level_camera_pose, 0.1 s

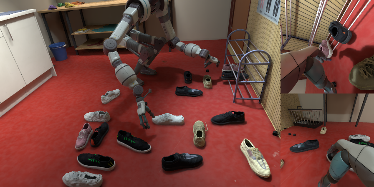R -28 952 1169, 47 86 -19, -38 0 -92, 108, tips 21 -6 153, 30 122 155, 6 122 154. L 703 952 2050, 2 82 57, -100 0 4, 108, tips 21 7 154, 30 -122 155, 6 -122 155. Base. Camera 1109, -6 51 86, 99 11 0
R493738542547586481462500408108t500500500i500500500m500500500 L676738762502582557400500504108t500500500i500500500m500500500 B500500500

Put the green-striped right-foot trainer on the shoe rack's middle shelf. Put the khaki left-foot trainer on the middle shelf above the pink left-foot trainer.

R493738542547586481462500408107t500501500i500499500m500499500 B495473459
